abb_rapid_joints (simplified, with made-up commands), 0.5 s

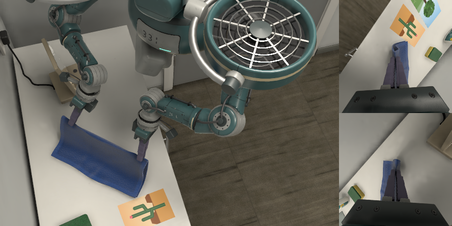R joints 21 42 -61 115 12 -92 -26, 299 -220 109, 34 -28 -90, -94 0 -35, 4. L joints 54 18 -101 103 31 -81 7, 298 35 109, 35 0 -94, 94 0 35, 4. Torso joints 633. Camera 805 382 1439, -45 -22 -87, -48 88 2
T_ROB_R: MoveAbsJ [20.7,41.7,-61.3,114.6,12.1,-91.7,-26.1], v10, fine, tool0;
T_ROB_R: g_MoveTo 3.5;
T_ROB_L: MoveAbsJ [54.5,17.9,-101.0,103.3,30.8,-80.7,6.7], v10, fine, tool0;
T_ROB_L: g_MoveTo 3.7;
Set_torso [633.0];

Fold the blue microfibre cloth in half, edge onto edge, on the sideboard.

T_ROB_R: MoveAbsJ [4.3,40.7,-70.5,105.6,-17.2,-76.5,-6.6], v200, fine, tool0;
T_ROB_R: g_MoveTo 0.0;
T_ROB_L: MoveAbsJ [37.9,13.2,-113.8,94.9,1.6,-80.2,22.6], v200, fine, tool0;
T_ROB_L: g_MoveTo 0.0;
